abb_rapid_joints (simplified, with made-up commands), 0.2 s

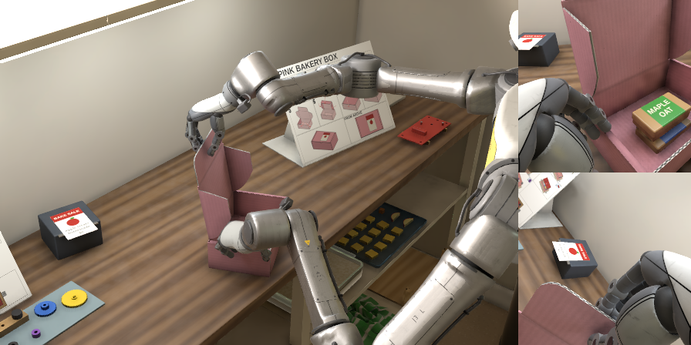R joints 80 27 -61 88 47 -83 65, 753 32 271, 5 1 -100, 99 15 5, 7, tips 16 36 134, 25 60 136, 6 59 135, -11 60 131. L joints 24 35 -26 121 44 -73 51, 596 126 90, -11 -50 -86, -99 17 3, 63, tips 12 -11 133, 25 -90 135, 6 -91 136, -11 -91 131. Torso joints 771. Base. Camera 134 1307 1063, 30 -80 -52, -93 -36 2
T_ROB_R: MoveAbsJ [80.0,27.4,-60.9,88.4,47.2,-82.6,64.7], v10, fine, tool0;
T_ROB_R: g_MoveTo 7.3;
T_ROB_R: Set_thumb [16.2,35.9,133.9];
T_ROB_R: Set_index [25.0,59.5,135.6];
T_ROB_R: Set_middle [6.4,59.3,135.4];
T_ROB_R: Set_ring [-11.1,60.2,131.4];
T_ROB_L: MoveAbsJ [23.6,34.6,-25.5,120.6,43.9,-72.9,51.1], v10, fine, tool0;
T_ROB_L: g_MoveTo 63.1;
T_ROB_L: Set_thumb [12.1,-10.9,133.5];
T_ROB_L: Set_index [24.6,-89.8,135.3];
T_ROB_L: Set_middle [6.4,-90.6,135.5];
T_ROB_L: Set_ring [-11.4,-91.4,131.3];
Set_torso [771.3];
Set_base [0.0,0.0,0.0];

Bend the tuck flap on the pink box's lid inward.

T_ROB_R: MoveAbsJ [80.1,27.3,-61.0,88.0,47.3,-82.5,64.5], v10, fine, tool0;
T_ROB_R: g_MoveTo 0.2;
T_ROB_R: Set_thumb [17.1,39.4,134.5];
T_ROB_R: Set_index [25.0,55.0,135.6];
T_ROB_R: Set_middle [6.4,54.8,135.4];
T_ROB_R: Set_ring [-11.1,55.7,131.4];
T_ROB_L: MoveAbsJ [24.0,34.5,-26.2,119.5,44.3,-74.0,51.4], v30, fine, tool0;
T_ROB_L: g_MoveTo 65.7;
T_ROB_L: Set_thumb [12.5,-11.5,133.6];
T_ROB_L: Set_index [20.7,-93.9,135.5];
T_ROB_L: Set_middle [6.4,-90.0,134.8];
T_ROB_L: Set_ring [-11.4,-91.5,131.3];
